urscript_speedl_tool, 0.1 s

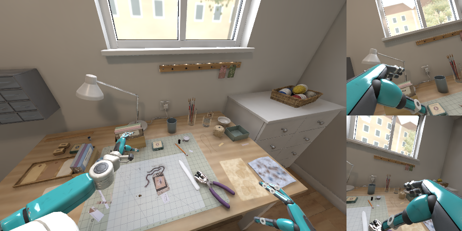R 206 318 117, -52 55 65, 46 -46 76, 63, tips 10 -8 81, 14 69 82, 3 70 83, -8 70 80, -19 69 68. L -161 353 341, 47 55 69, 42 55 -72, 63, tips 10 8 81, 14 -69 82, 3 -70 83, -8 -70 80, -19 -69 68. Camera 611, 0 55 84, 100 0 0

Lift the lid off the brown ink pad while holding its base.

speedl(in_tool([-0.003, 0.012, 0.019, 0.19, -0.19, -0.28]), a=5) # right
rq_move(0) # right
set_thumb([0.000, 0.000, 0.000]) # right
set_index([0.000, 0.000, 0.000]) # right
set_middle([0.000, 0.000, 0.000]) # right
set_ring([0.000, 0.000, 0.000]) # right
set_little([0.000, 0.000, 0.000]) # right
speedl(in_tool([0.066, -0.122, 0.115, -0.38, -0.09, 0.63]), a=5) # left
rq_move(0) # left
set_thumb([0.000, 0.000, 0.000]) # left
set_index([0.000, 0.000, 0.000]) # left
set_middle([0.000, 0.000, 0.000]) # left
set_ring([0.000, 0.000, 0.000]) # left
set_little([0.000, 0.000, 0.000]) # left
